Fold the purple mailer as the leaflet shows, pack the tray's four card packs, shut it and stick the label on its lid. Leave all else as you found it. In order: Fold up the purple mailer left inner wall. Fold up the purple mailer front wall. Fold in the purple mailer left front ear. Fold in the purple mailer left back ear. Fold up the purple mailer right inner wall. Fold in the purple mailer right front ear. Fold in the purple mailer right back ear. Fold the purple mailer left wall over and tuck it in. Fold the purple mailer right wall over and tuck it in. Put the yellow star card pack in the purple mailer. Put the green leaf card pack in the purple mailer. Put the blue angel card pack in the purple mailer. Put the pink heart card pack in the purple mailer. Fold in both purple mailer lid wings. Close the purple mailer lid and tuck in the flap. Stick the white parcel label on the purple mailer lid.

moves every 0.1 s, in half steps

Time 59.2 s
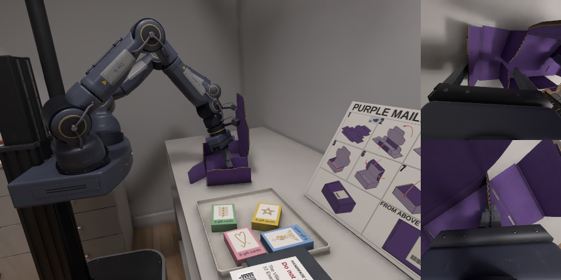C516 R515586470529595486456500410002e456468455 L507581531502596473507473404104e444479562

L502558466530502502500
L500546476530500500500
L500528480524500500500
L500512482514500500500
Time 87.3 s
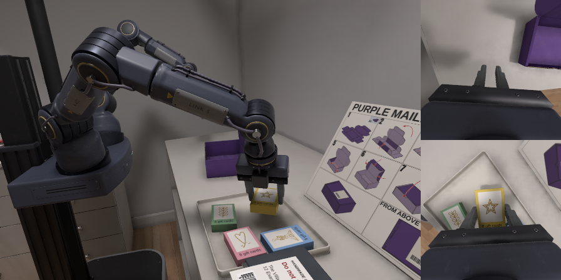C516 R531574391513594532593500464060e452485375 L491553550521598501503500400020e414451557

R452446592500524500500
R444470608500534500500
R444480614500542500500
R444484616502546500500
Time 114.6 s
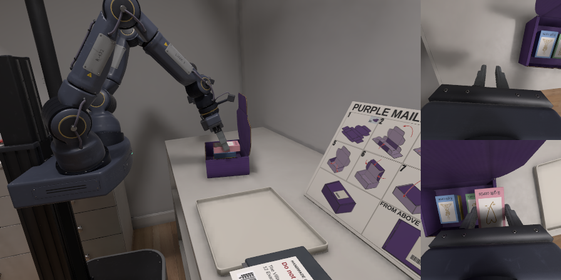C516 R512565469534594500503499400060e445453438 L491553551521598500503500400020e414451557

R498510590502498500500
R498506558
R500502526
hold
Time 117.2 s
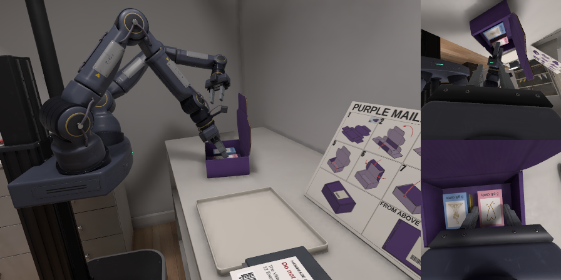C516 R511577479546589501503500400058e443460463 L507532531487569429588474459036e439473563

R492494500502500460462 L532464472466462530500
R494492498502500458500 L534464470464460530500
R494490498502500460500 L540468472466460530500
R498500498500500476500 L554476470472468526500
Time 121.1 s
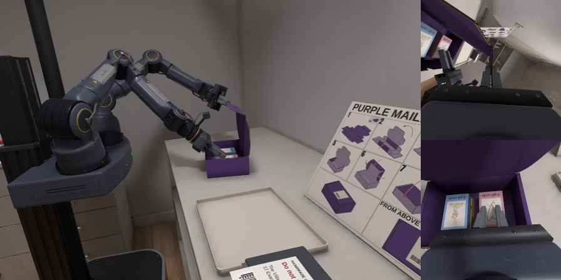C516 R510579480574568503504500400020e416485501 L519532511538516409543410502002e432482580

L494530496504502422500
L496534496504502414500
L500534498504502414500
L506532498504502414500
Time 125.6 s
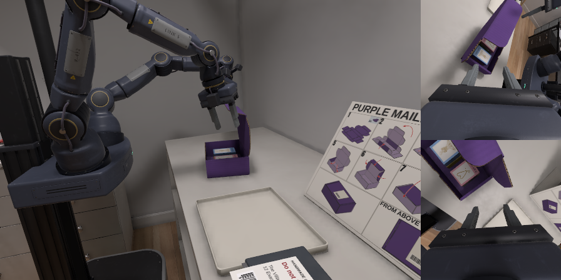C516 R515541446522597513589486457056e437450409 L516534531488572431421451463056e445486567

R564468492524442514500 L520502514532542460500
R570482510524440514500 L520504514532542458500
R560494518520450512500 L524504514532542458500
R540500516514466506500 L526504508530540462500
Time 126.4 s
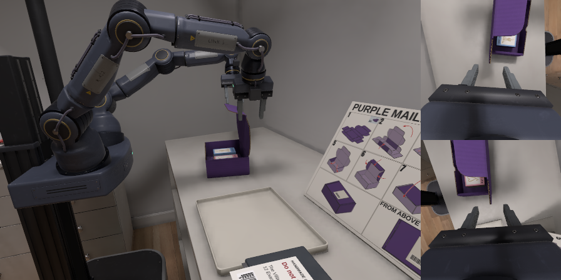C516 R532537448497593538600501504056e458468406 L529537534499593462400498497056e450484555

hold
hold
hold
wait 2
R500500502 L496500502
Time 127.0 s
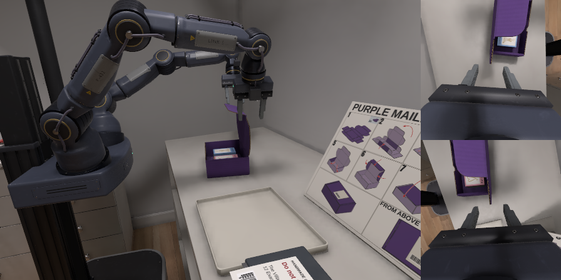C516 R532537448498593538600501503056e458468406 L529537534500593462400498496056e450485555

hold
R498498502
hold
hold
R496526510 L498526490
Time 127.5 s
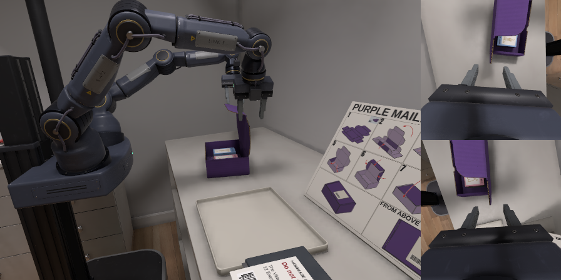C516 R532537448498593538600501503056e458468406 L529537534500593462400498496056e450484555

R494552520500500500474 L498550480500500498474
R494556522 L498556478
R496542518500500500460 L498542482500500500460
R496522510500500500460 L496522490500500500460
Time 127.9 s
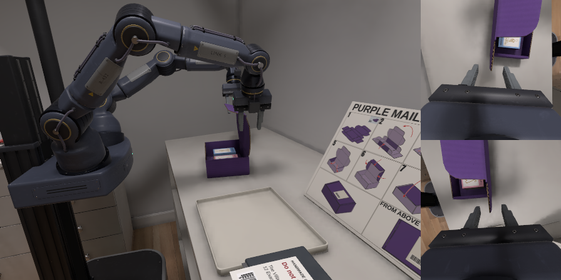C516 R532547452497593538600501503040e461471407 L529547530500593462400498496052e451486556

R498506504500500500460 L496506496500500500460
L498498500500500500462
hold
hold
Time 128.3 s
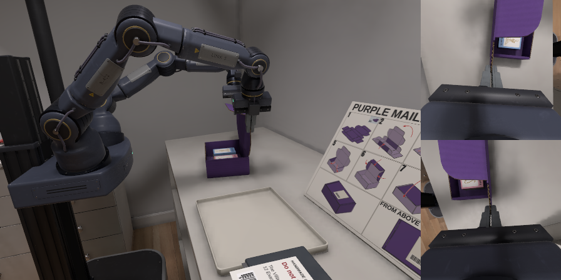C516 R532548453497593538600502503002e461471407 L529548530500593462400498496002e451486556

hold
Le504496488
Le504488476
Le504488472
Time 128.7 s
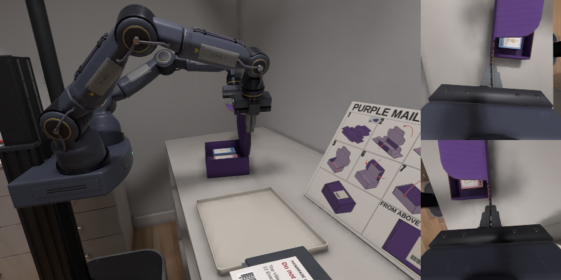C516 R532548453497593538600501503002e461471407 L529548530500593462400498496002e451484554

Le504490470
Le506494470
Le506494468
Le506496468
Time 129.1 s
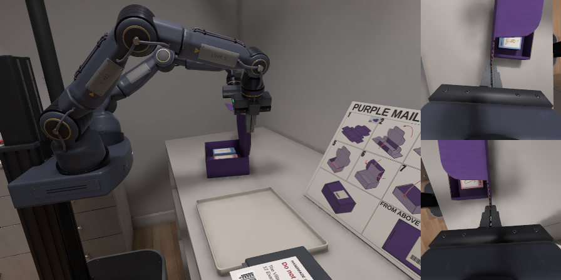C516 R532548453497593538600501503002e461471407 L529548530500592462400498496002e451481548

Le506498468
Le506500466
R490498500500514500500 L490500498502488500500
R482498502498534500500 L482498498504468500500
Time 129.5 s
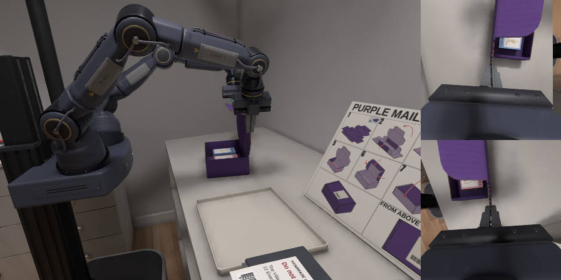C516 R531548453499593538600501499002e460470407 L529548530501592462400498493002e451478543

R476498504498546500500 L476500496504454500500
R474498506498552500500 L474498494504446500500
R474498508498556502500 L476498490502444502500e462448472
R474498512498558502500 L476500486502442502500
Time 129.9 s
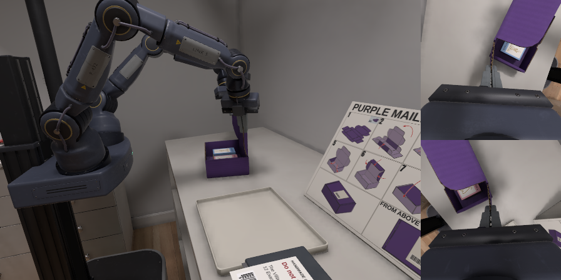C516 R526548453513593535592501462002e452461408 L524548529516593466410499456002e442466540

R474500514498560500500 L476500484502440500500
R474500518498560498500 L474500482502440498500
R474500520500560498500 L476500480502440498500
R476500522500560496500 L478502478500440498500
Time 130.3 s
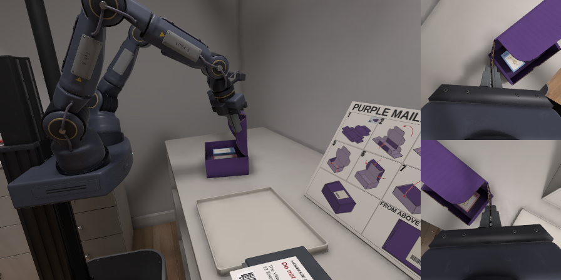C516 R521548457529592525566500425002e443452415 L519548525531592477439500421002e432456532

R478502522500556496500 L480502478500442496500
R480504524502554494500 L482504478500444494500
R478506524504554490500 L480506476498446490500
R476510524504552486500 L478510476496448486500e472492422
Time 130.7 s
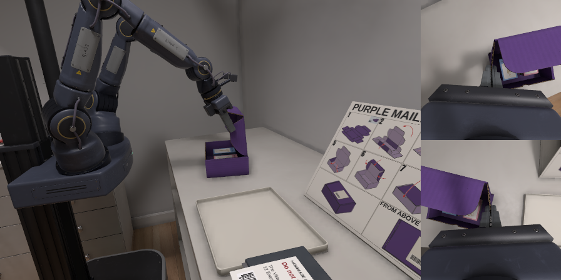C516 R517549461543590511529498404002e436447430 L515549520543590492478502403002e426451519

R474514522506544482500e456494614 L478512478496456480500
R474516520506538478500e449504626 L478514482496462476500
R474520516506530476500e449518630 L476518486494472474500
R472524510506520472500 L474520490496482470500
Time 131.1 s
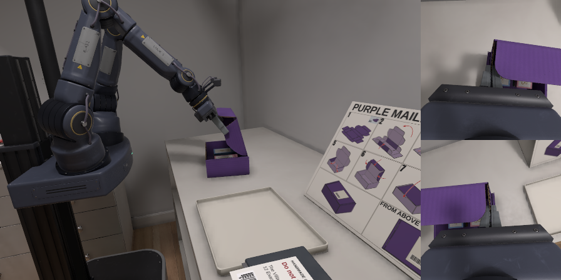C516 R512552465560580500499501400002e424448458 L510552516560580504508499400002e420450508

R472526504504508472500 L476524496500492472500
R474528500500500470500 L476524500502500472500
R478526498500496472500 L478522502504504472500
R480526498498496474500 L480522502504504474500
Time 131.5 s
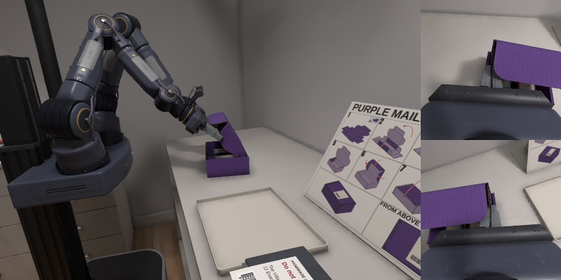C516 R507557465578563500497503400002e414461484 L505558516577563505509497400002e425451518

R486518498498498484500e482560562 L488514498502502484500
Re492528526
hold
hold
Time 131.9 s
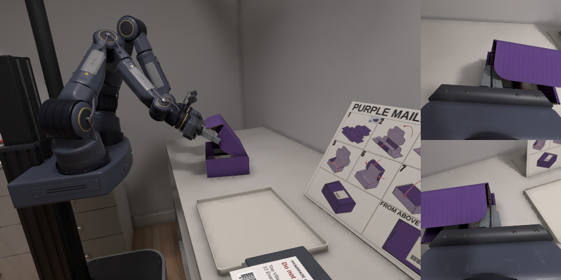C516 R506559465582557500498503400002e411469492 L504559516582557505508497400002e428453520

L498498498500500500514
hold
hold
hold
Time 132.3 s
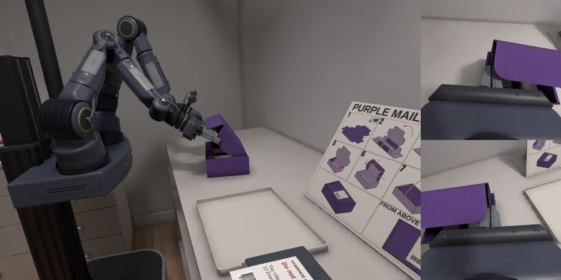C516 R506559465583557500498503400002e411469492 L504559516582557505508497400004e428453520

hold
hold
hold
L484494500502504500500
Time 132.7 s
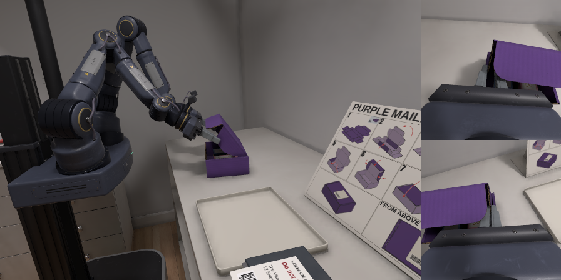C516 R506559465583556500498503400002e411469492 L504559516582557505508497400016e428453520

L464486504502506500500
L460484522502504500500
L470490544
L482496540e492496556
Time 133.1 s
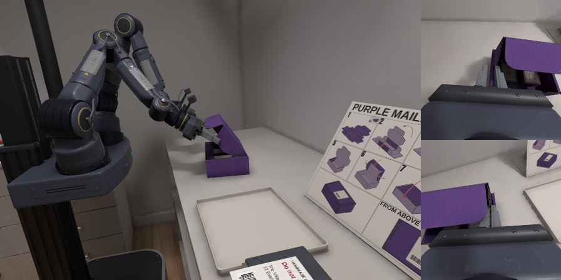C516 R506559465582557500499503400002e411469492 L497557521582557503505498400016e424450526

L492498520e498502562
Le502508560
Le504510560
Le506512558
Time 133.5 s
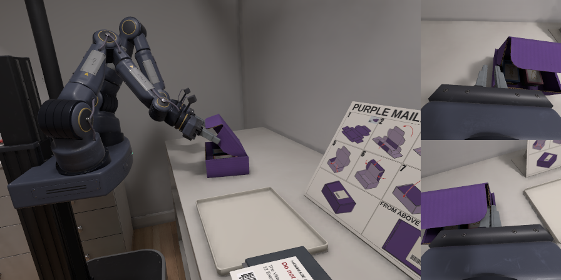C516 R506559465582557500499503400002e411469492 L496557523582557504506498400016e424451539

Le506514558
Le504518558
Le504522558
Le504524556
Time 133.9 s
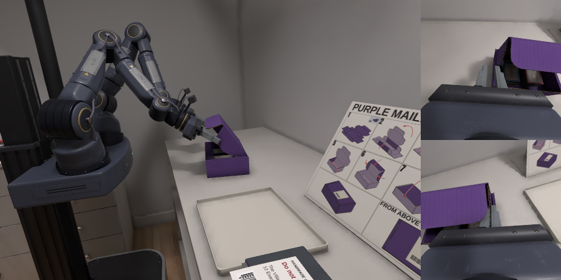C516 R506559465582557500498503400002e411469492 L496557523582557504506498400016e425455551

Le506526556
Le506530556
Le504534556
Le504538558
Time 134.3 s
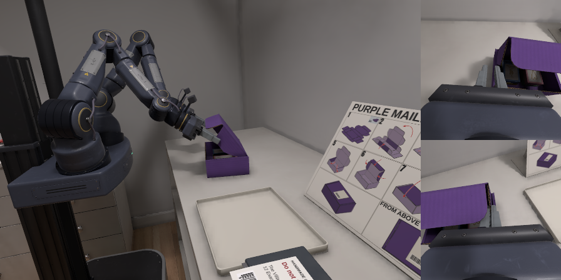C516 R506559465582557500498503400002e411469492 L496557523582557504505498400016e426461563

Le504544560
Le504548558
Le504554558
L498496502506504504540e498538544
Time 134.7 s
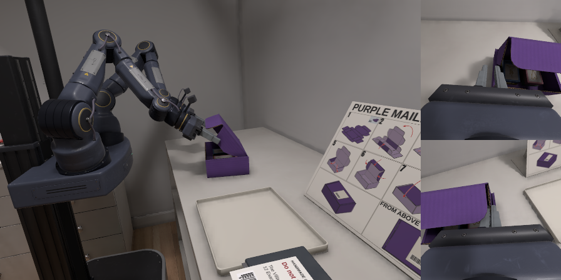C516 R506559465582557500498503400002e411469492 L496557523582557503505498400016e427471576

L498490512522512518540e480486506
L498480518536518528540e466440468
R498502498500498502500 L498474516540520532540e464434452
L500470514542520534540e474448454
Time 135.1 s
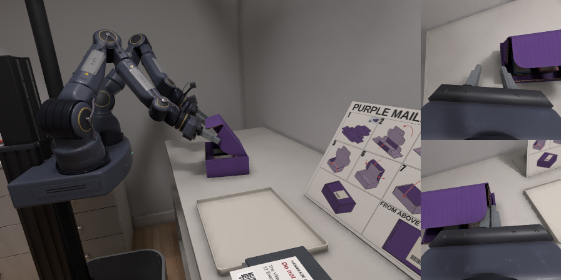C516 R506559465582557501499503400002e411469492 L496554527571570509492521402044e421463572

L500468512542520534530
L500468508542522534500
L500468504540522534500
L500466504542520534500
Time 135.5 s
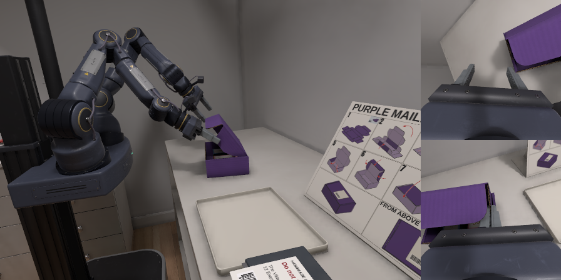C516 R506559465582557501499503400002e411469492 L497546530553581525466547418074e420458565

L500466504544520534500
L504468496536524534500
L514474474516532534500e530518494
L518482456500534530500e542546524
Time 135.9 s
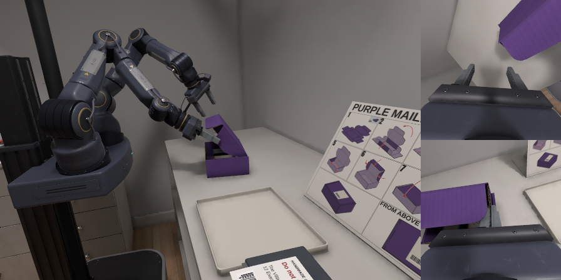C516 R506559465582557501499503400002e411469492 L499539526538587532439549438074e426459561

R498502500 L512490468496524520500e552578554
L506496490e536564546
L502498500498502500500e514528522
Le502506506
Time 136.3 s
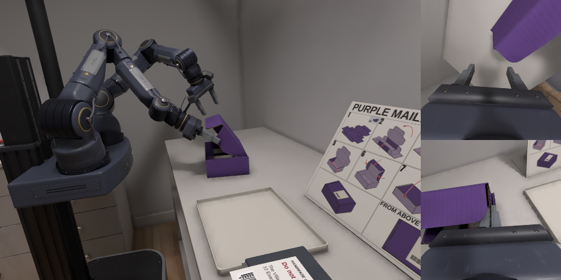C516 R506559465582557501499503400002e411469492 L500539524534590527431544442074e433471568

L498498498
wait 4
L500498498
hold
hold
hold
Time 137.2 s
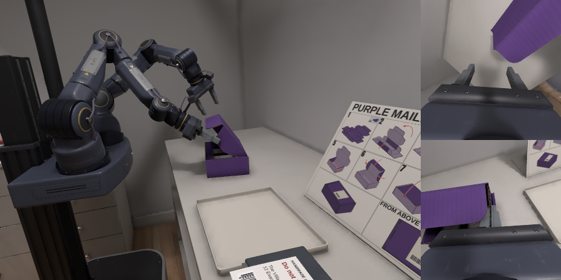C516 R506559465583556501499503400002e411469492 L501539524535590527431544442074e433471568

L498472502496488496500
L498444504492476492500
L498432506488470490500
L498440506490472492500
